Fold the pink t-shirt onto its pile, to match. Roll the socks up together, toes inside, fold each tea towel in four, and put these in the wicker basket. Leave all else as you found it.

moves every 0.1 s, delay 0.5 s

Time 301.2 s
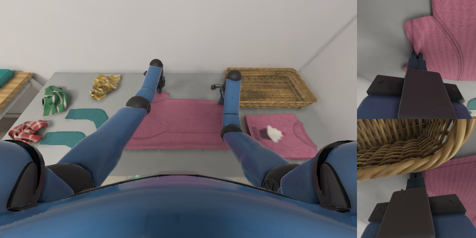C560 R574672382500600500499500400004e562632305 L463672409493600505445500417004e456606327 E500560

R500489493508500500500 L500476481508496499500
R500489492508500499500 L500477478509494497500
R500490492508500499500 L500479477509492496500
R500491491509500500500 L500480476509492495500
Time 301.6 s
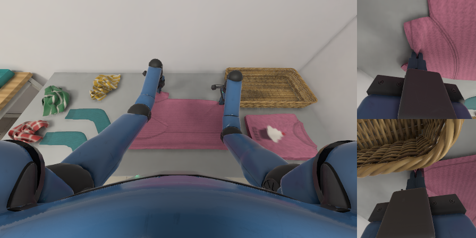C560 R574668380500600507499507400004e562635302 L463665405493599513448507415004e455617320 E500560

R500492490509500500500 L500481475509492494500
R500493490509500500500 L500483474509492494500
R500494490509500500500 L500486473509491494500
R500495489508500500500 L501489471509490494500
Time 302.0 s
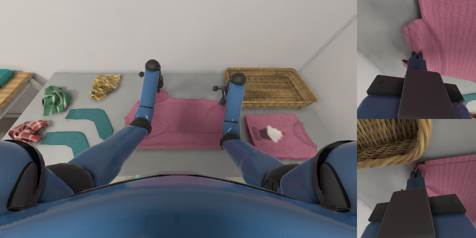C560 R574664377501598518499518402004e561639295 L463656397495597524456520412004e454629309 E500560

R500497489507500500500 L501492470508489494500
R500498488507500500500 L500494470506489494500
R500498488506500500500 L499495470506489494500
R500498488506500500500 L500495469506488494500
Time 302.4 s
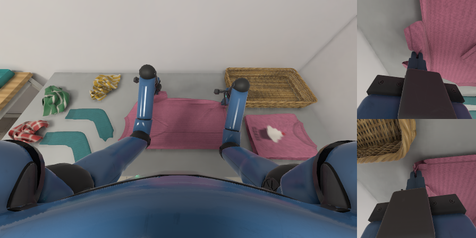C560 R574661373501595532499532405003e560644286 L462649385499593537470535412004e452638297 E500560

R500499489506500500500 L500497469505488493500
R500500489505500500500 L500500469504488493500
R500501489505500500500 L500503469503489493500
R500502489504500500500 L500507469503489493500
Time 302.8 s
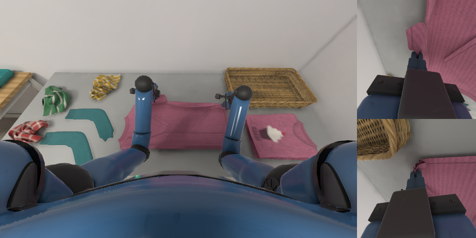C560 R574660368501591541499541409003e559648277 L462646372500588548488547413004e451646284 E500560

R500504489503500500500 L500511470502489493500
R500505490504500500500 L500514472502489493500
R500505490504500500500 L500516473502489493500
R500506490503500500500 L500518473502490495500
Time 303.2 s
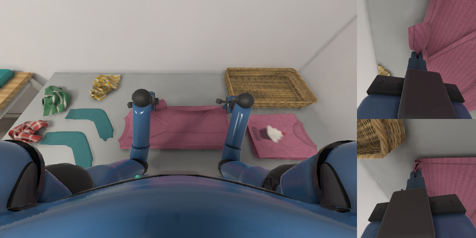C560 R574660362501587549499549413003e557651268 L462646356500584554512554416003e449651270 E500560

R500507491503500500500 L499519474501490498500
R500509491 L499521476500490501500
R500510492502500500500 L500523478499491502500
R500509494 L500522482499492502500
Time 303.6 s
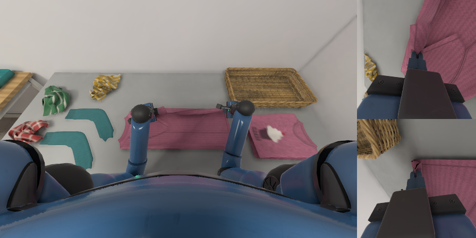C560 R574662358501584554499554416003e556652260 L462651345500583556529554421003e446653252 E500560

R500508495501500500500 L500519485500493502500
R500506497 L500514490500495501500
R500504498 L500509494
R500502499 L500505497500499500500
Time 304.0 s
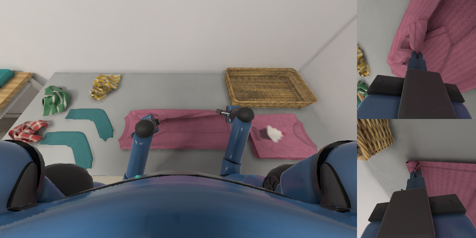C560 R574666354501582557499557418003e554653253 L462662333490582556541555427003e440653238 E500560

hold
hold
hold
hold
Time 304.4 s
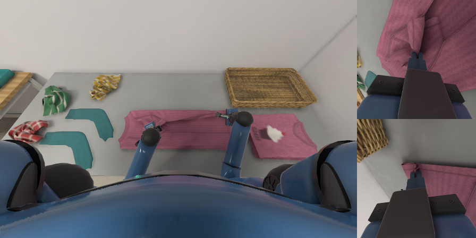C560 R574668353501582557499557418003e553653250 L462667330486582555545555430003e437652233 E500560

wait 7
R500499498501500500521 L501498498500500500520
R499497496 L502496497
R499496494500500500500 L502495495
R500496492 L502495494
R500497490 L502496491
R500498489 L502496489
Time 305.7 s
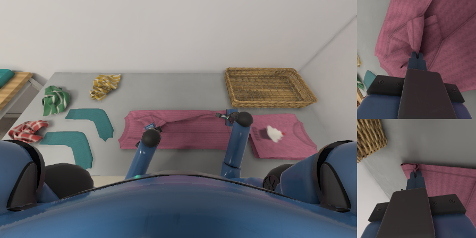C560 R574668353501582557499557418003e553653249 L462667329486582556545555430003e436652232 E500560

R500496488 L501496489
R500494487 L502494489
R500489489 L502490489
R500485491 L502487491
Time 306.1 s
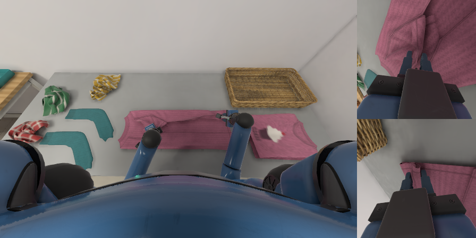C560 R574667350500582558499558418024e552653246 L463665327486582556545555430023e435651231 E500560

R500490495 L501491495
R500497499 L501497499
hold
hold
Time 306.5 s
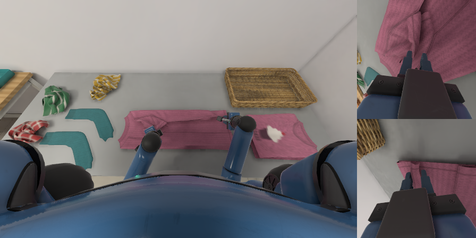C560 R574665344501582558499558418024e551653243 L464663322486582556545555430023e432651230 E500560

hold
hold
hold
hold
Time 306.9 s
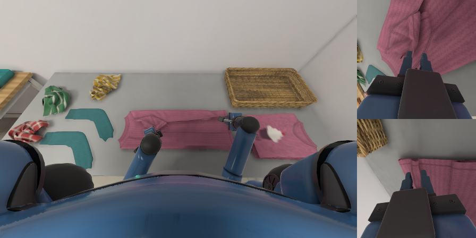C560 R574661343501582558499558418024e551653243 L464660320486582556545555430023e432651231 E500560

hold
R500498500 L500499500
R499494500e500495500 L500495500e500495501
R500489500e500489500 L500489500e500489500
R500484500e500483500 L500484500e500483500
R500480500e500481501 L500480500e500481501
R500475500e501480503 L500475500e502481503
R500476500e501480503 L500476500e502481503
